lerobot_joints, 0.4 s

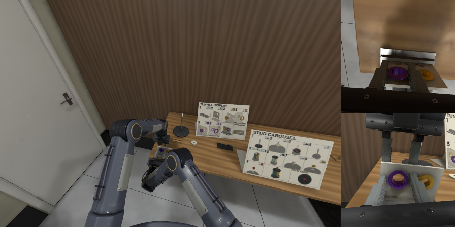R joints -35 96 9 77 -138 94 138, 562 121 63, 99 -16 0, -16 -97 19, 42. L joints -11 62 -5 66 -18 58 10, 592 115 67, -3 0 -100, -16 -99 0, 34. Torso joints 594. Base. Camera 62 9 774, 81 7 -59, 9 -100 0
{"right_j1.pos": -35.4, "right_j2.pos": 95.7, "right_j3.pos": 8.9, "right_j4.pos": 77.1, "right_j5.pos": -138.2, "right_j6.pos": 94.1, "right_j7.pos": 137.8, "right_grip.pos": 38, "left_j1.pos": -11.4, "left_j2.pos": 61.8, "left_j3.pos": -5.2, "left_j4.pos": 66.5, "left_j5.pos": -17.9, "left_j6.pos": 58.1, "left_j7.pos": 10.2, "left_grip.pos": 31, "t1.pos": 593.9, "forward.pos": 0.0, "left.pos": 0.0, "turn_left.pos": 0.0}

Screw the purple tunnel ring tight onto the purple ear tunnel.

{"right_j1.pos": -42.3, "right_j2.pos": 95.3, "right_j3.pos": 0.7, "right_j4.pos": 77.3, "right_j5.pos": -129.3, "right_j6.pos": 89.0, "right_j7.pos": 95.4, "right_grip.pos": 38, "left_j1.pos": -11.3, "left_j2.pos": 62.0, "left_j3.pos": -5.3, "left_j4.pos": 66.4, "left_j5.pos": -17.9, "left_j6.pos": 58.0, "left_j7.pos": 10.2, "left_grip.pos": 0, "t1.pos": 595.3, "forward.pos": -0.1, "left.pos": -0.2, "turn_left.pos": 0.0}
